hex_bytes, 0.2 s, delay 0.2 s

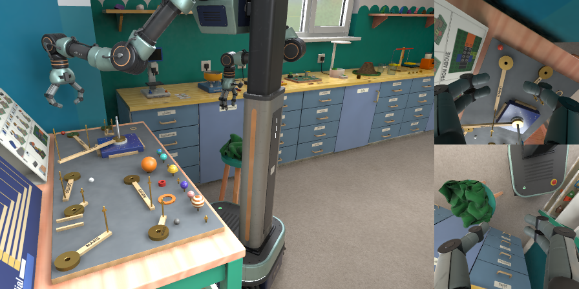R 65 431 1547, 1 100 3, -59 3 -80, 59, tips 0 -39 146, 12 38 146, -12 38 146. L -588 331 1167, 0 100 1, 65 0 76, 50, tips 0 34 131, 12 -34 133, -12 -33 132. Base. Camera 477, 0 39 92, 100 -1 0

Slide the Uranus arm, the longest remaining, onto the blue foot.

8008008008008008008688008008008008008008008008008037F494780080080099C800800800800800800800800800800800800
